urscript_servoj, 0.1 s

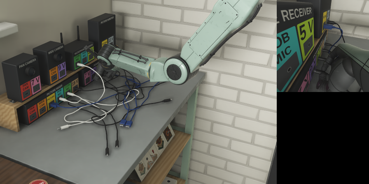R joints 10 27 64 -38 -61 102, 755 -229 18, 50 -2 -86, -4 -100 0, 0, tips 22 42 129, 25 66 131, 8 54 76, -13 52 68. Torso joints 693. Base. Camera -47 1004 707, 39 -80 -46, -90 -45 2
servoj([0.1827, 0.4645, 1.1139, -0.6585, -1.0719, 1.7820])
rq_move(255)
set_thumb([0.022, 0.042, 0.129])
set_index([0.025, 0.066, 0.131])
set_middle([0.008, 0.054, 0.076])
set_ring([-0.013, 0.052, 0.068])
set_torso([0.693])
set_base([0.000, 0.000, 0.0000])

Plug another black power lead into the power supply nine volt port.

servoj([0.1828, 0.4692, 1.1055, -0.6592, -1.0688, 1.7846])
set_thumb([0.026, 0.063, 0.116])
set_index([0.029, 0.046, 0.118])
set_ring([-0.013, 0.051, 0.068])
